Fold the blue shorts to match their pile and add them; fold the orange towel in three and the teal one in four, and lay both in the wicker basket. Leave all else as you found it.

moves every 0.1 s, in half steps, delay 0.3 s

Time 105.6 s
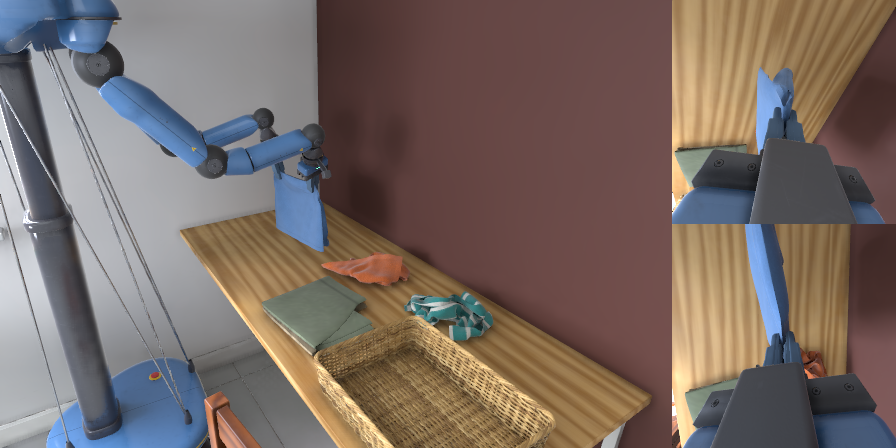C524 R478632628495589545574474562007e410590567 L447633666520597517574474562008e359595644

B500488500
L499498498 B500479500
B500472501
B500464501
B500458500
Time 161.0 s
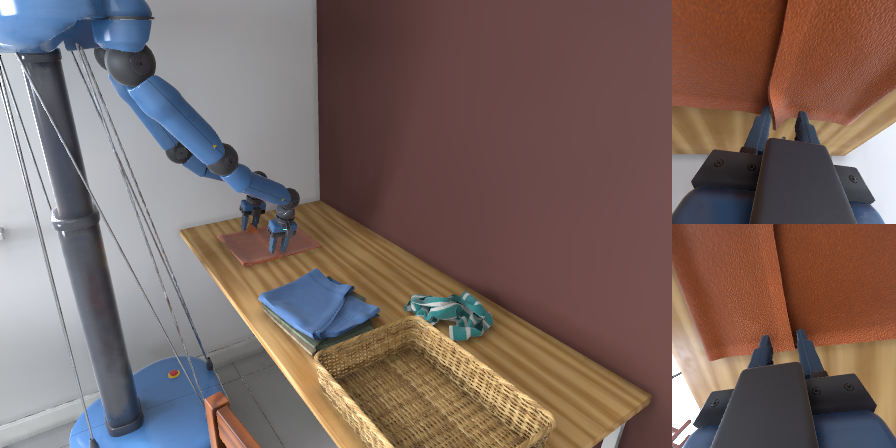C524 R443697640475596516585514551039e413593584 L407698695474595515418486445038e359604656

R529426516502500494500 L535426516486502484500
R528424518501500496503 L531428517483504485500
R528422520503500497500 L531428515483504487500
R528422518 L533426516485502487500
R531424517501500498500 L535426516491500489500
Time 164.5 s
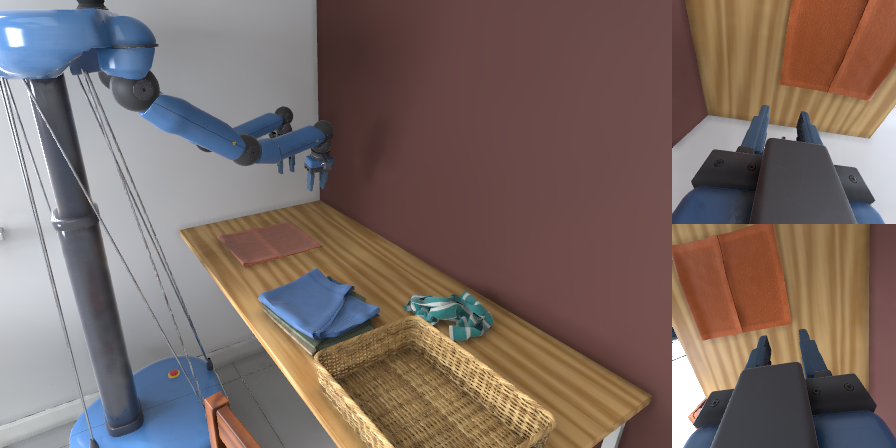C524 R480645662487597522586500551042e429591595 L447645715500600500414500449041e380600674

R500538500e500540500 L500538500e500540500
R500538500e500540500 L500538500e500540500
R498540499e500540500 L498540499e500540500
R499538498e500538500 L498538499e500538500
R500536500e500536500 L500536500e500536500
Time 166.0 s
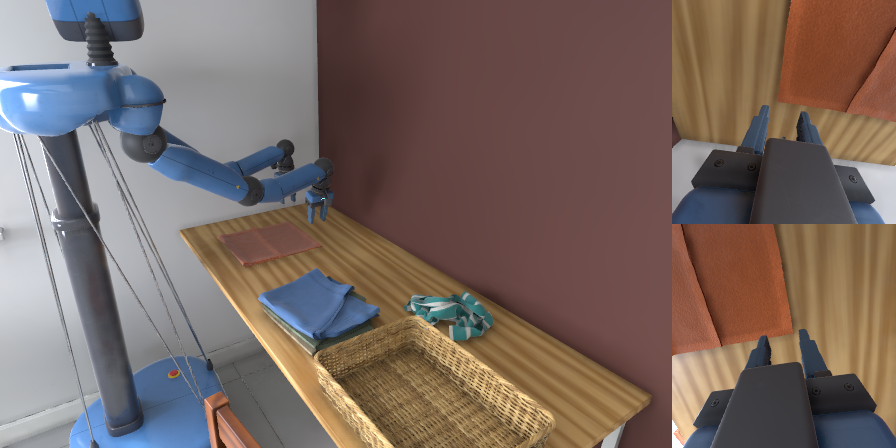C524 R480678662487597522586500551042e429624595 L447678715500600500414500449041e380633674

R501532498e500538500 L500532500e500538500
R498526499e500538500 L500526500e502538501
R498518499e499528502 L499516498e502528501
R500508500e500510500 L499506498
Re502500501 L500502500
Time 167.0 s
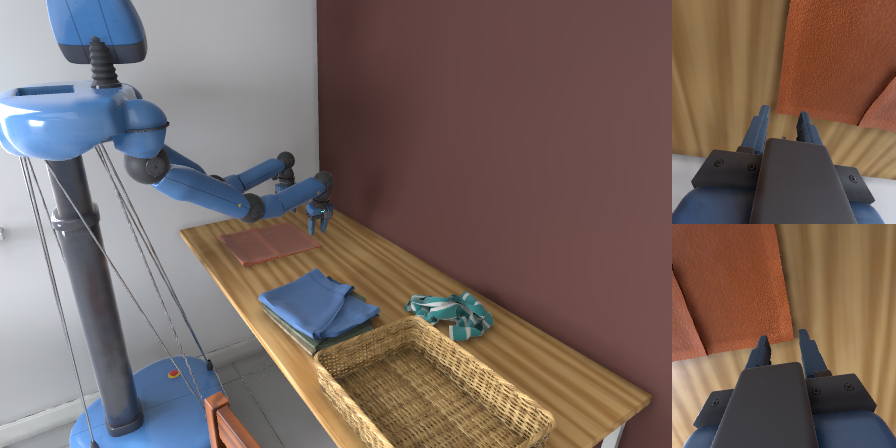C524 R480688662487597522586500551042e429636595 L447689715500600500414500449041e380645674

R501522504497500503500 L499524502497500503500
R503526505496500505500 L499530504496500505500
R501532504 L499532504498500506500
R499532502499498504500 L499530502499500504500
R498532499 L500530500
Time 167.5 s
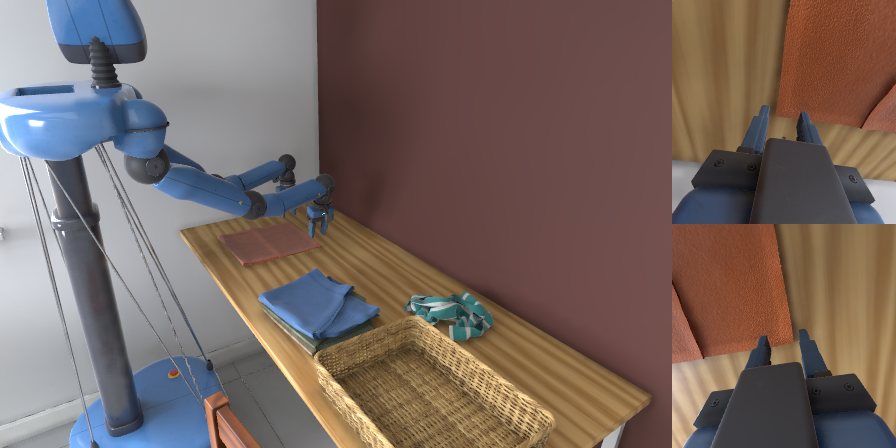C524 R480693663484597520586503551042e431632596 L447694716497600498414497449041e381644675

R500528500 L500530500
R500524500 L498524499
R500516500500502500494 L498516499500500500495
R498508499 L498510499
R497506497500500500488 L496504499500500500489
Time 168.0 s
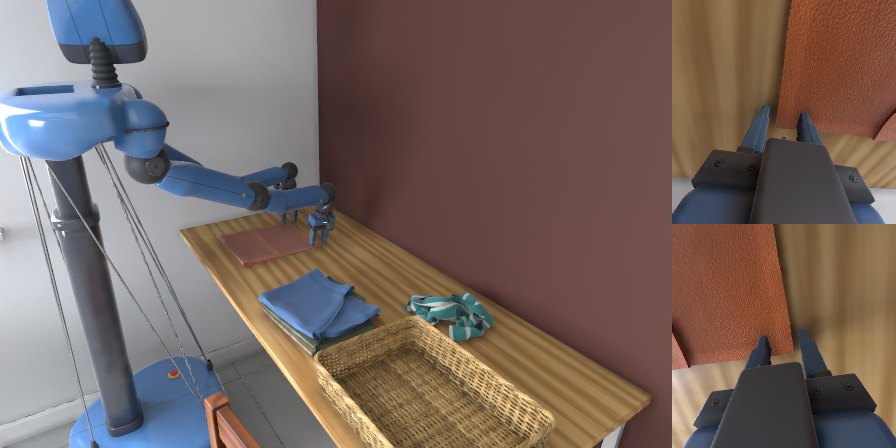C524 R480702663482596520585505552042e433627599 L447702716496600498414495449041e382643675

R495506496 L496504499
R496506499500500500493 L496506499500500500492
R496506499 L497504497
R496506499500500500492 L497506497500500500494
R494506498 L494506498
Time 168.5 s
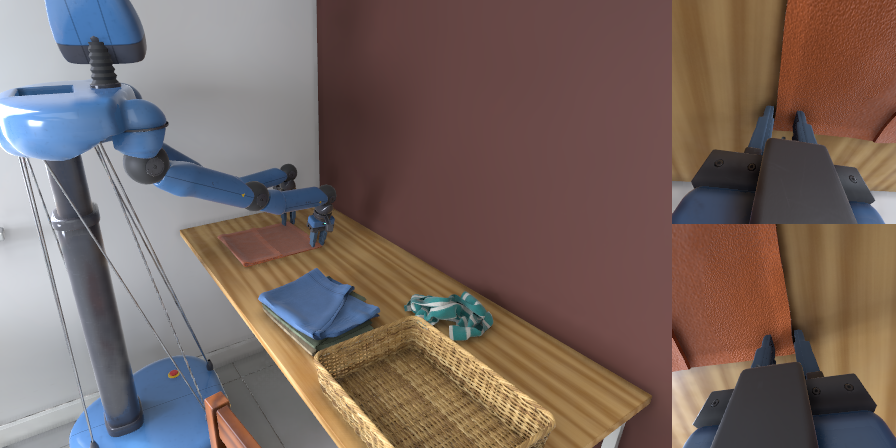C524 R479702662482596520586506551024e433628598 L446703716496600498414495449022e381644675

R494506498500500500494 L494506498500500500494
R495506496 L494506498
R495508496500500500497 L496506499499500502496
R495506496 L494506498
R494506498498500499495 L495506496
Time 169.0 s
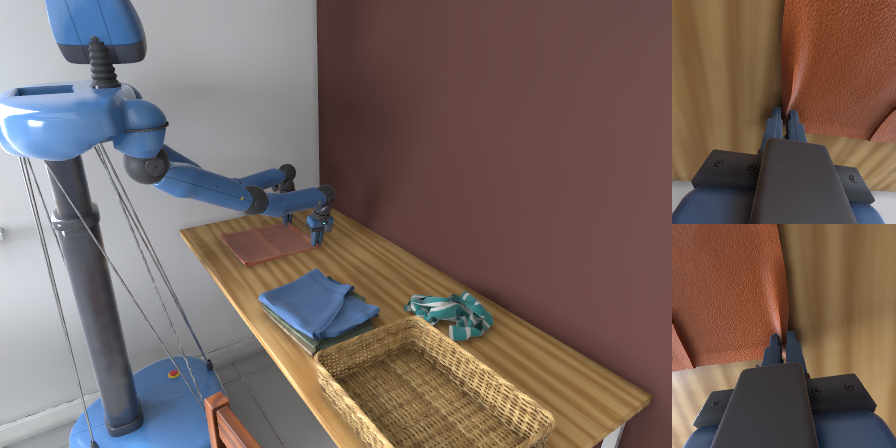C524 R478702662482596520586505551010e431631597 L445702715496600498414495449011e380645674

R495508496
R495506496 L494506498
R495506496
hold
hold
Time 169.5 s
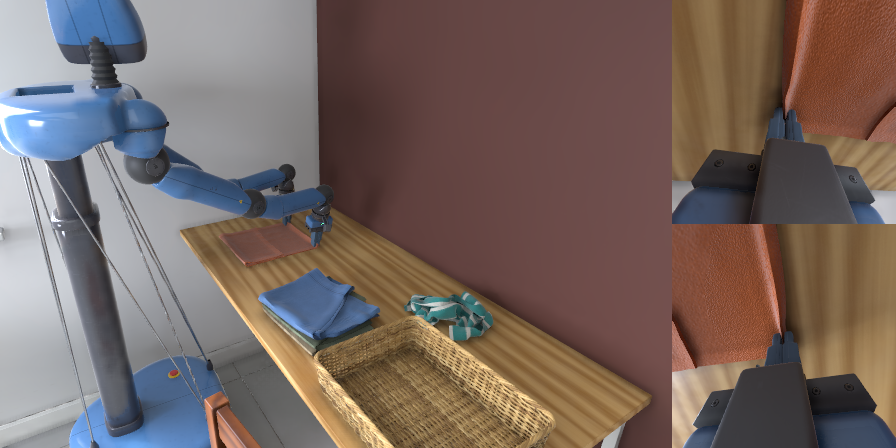C524 R478702662483597520586505551004e430634596 L444702715495600498414495449006e379646674

R498496499503500497500 L497494497501500496500
R496482499504500493500 L497480497504500493500
R493466496505500489500 L496464499506500487500
R491452493509500484500 L495452496509502484500
R488450492511500482500 L490450493509500482500
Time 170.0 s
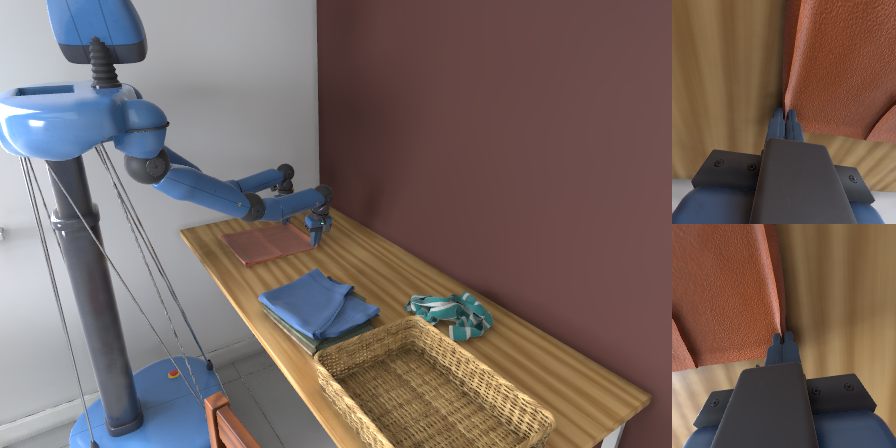C524 R477700661485597521586502551004e428638594 L444701714498600499414498449006e377649673

R486450490511500482500 L488450490509500482500
R484454489510500480500 L484454489511500482500
R480458488510500480500 L482458489512500480500
R475460485510500480500 L477462487510500480500
R471462484512500480500 L471464484509500482500
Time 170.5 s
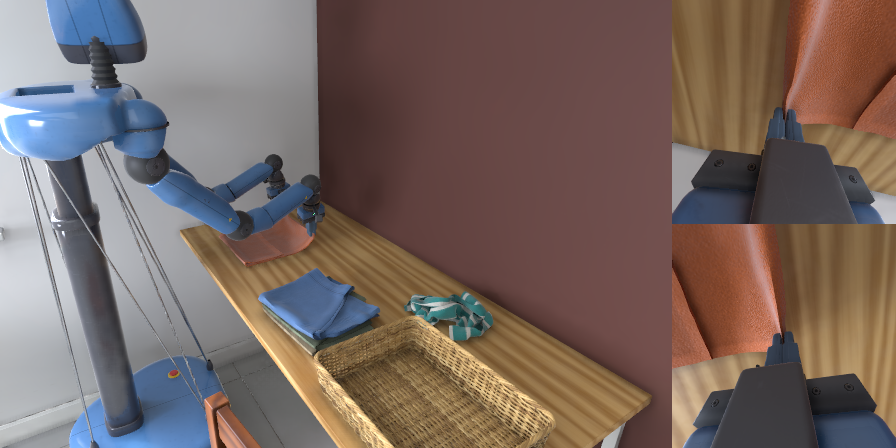C524 R474687659502595530584483551004e418651587 L441687713515598509415518450006e369657668

R469468483511500482500 L470466481509500482500
R466472480509500482500 L468470481509500482500
R465474478509500482500 L466476480509500484500
R463478477509500484500 L465478478508500486500
R460482478508500486500 L463480477508500486500
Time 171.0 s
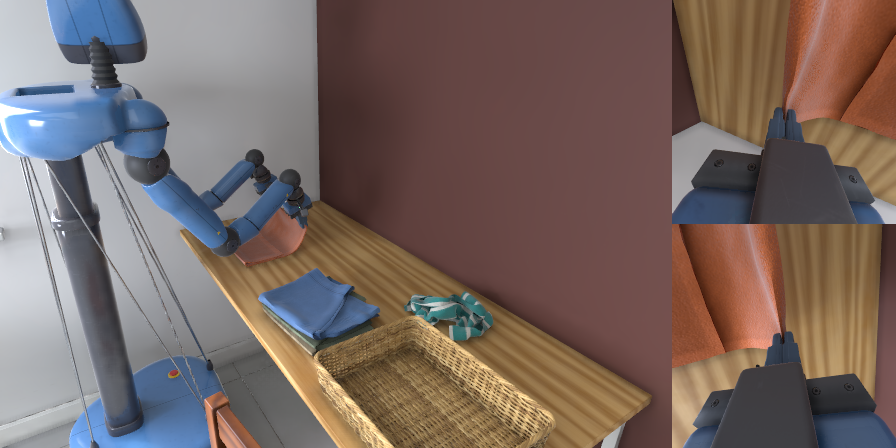C524 R466677654518590539579463548004e407661580 L433677708533593518421538452006e357666661

R461484476506500487500 L462484479508500488500
R459484476506500487500 L462486479507500490500
R459486476508500488500 L463488477506500487500
R459490476508500488500 L463490477506500487500
R459494476505500489500 L461494476507500490500
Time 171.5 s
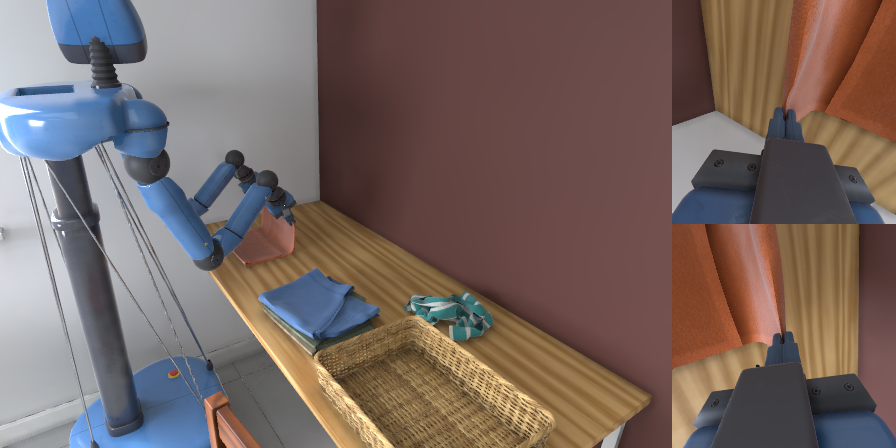C524 R455671648531584546573449545004e396669570 L423672702545586525426551456005e345672653

R459500476505500491500 L461500476507500491500
R457508475505500491500 L459508476504500493500
R460516474504500493500 L461514476502500492500
R461520476504498493500 L462520479504500493500
R463524477504500493500 L464524479504500493500
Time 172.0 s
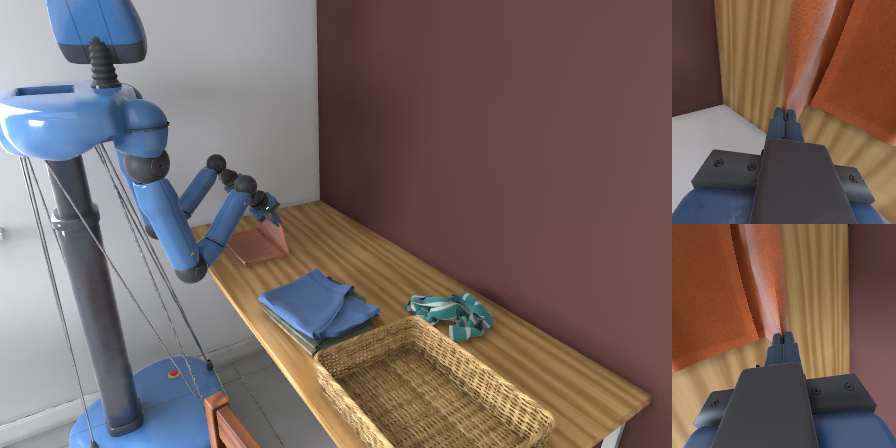C524 R443671641539577550568439541004e384674559 L412671695553580529432561459005e329675643

R462526479504500495500 L465526478504500495500
R464528479504500495500 L467528478504500495500
R466530480504500495500 L468530481502500494500
R469532479504500495500 L469534483502500494500
R470536481504500495500 L471536484503500497500
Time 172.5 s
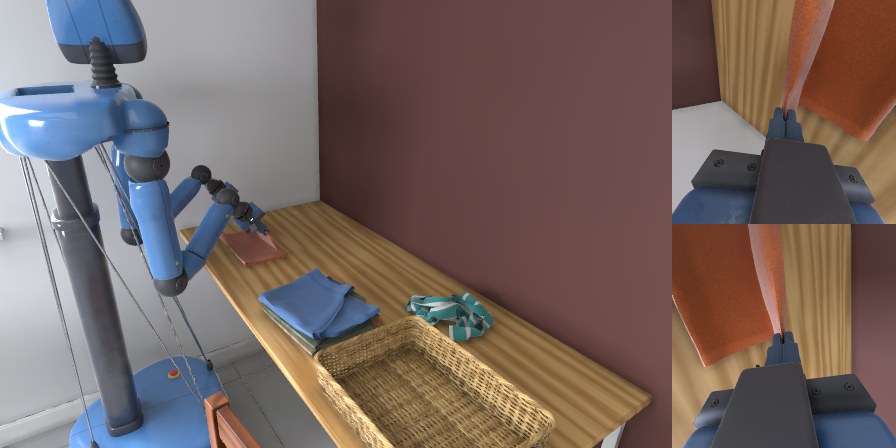C524 R433678634543574553564434539004e374675544 L402678689558575532436566461005e311674631

R471538484 L473538484503500497500
R474540482501500496500 L475540485
R474540482501500496500 L475540485501500496500
R475540485501500496500 L477540485
R480532488 L483532487502500499500
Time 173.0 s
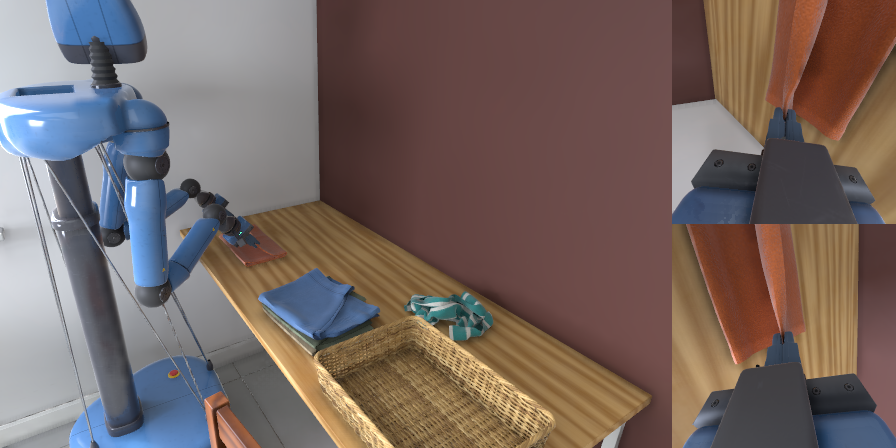C524 R424688629546571554562431538004e367674529 L394688684560572533438569462005e297670620

R486522492502498499500 L488522492
R493512496 L493512496501500498500
R498504499501500498500
hold
L500500500
